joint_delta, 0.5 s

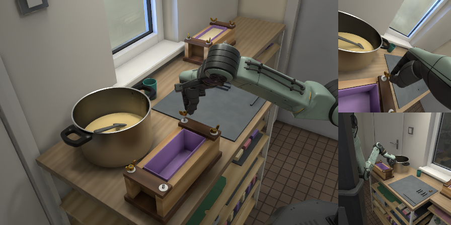R joints 11 12 108 -42 -102 61, 542 -225 156, 3 -10 -99, 6 -99 11, 0, tips 20 45 148, 23 63 151, 8 53 80, -13 51 71. Torso joints 682. Base. Camera 757 498 703, -17 -78 -60, -97 24 -4

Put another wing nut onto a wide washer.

R485498473466507541500t502504499i501496499m500500500r500500500 B500500500
